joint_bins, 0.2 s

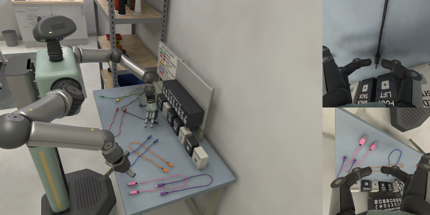R joints 54 128 -79 138 -43 13 -16, 264 -449 156, 28 26 -92, -52 85 8, 18, tips 0 -19 129, 23 100 131, 0 17 130, -23 100 131. L joints 82 17 -101 78 -60 -4 17, 595 4 27, 12 -23 -97, 69 72 -8, 19, tips 0 19 129, 23 -102 130, 0 -17 131, -23 -103 129. Torso joints 743. Base. Camera 99 -1102 1020, 36 73 -59, 92 -39 8

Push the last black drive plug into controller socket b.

128 128 128 128 128 128 128 37 128 128 128 128 128 128 128 128 128 128 128 128 127 127 127 127 129 127 127 34 128 128 128 128 128 128 128 128 128 128 128 128 128 128 128 128
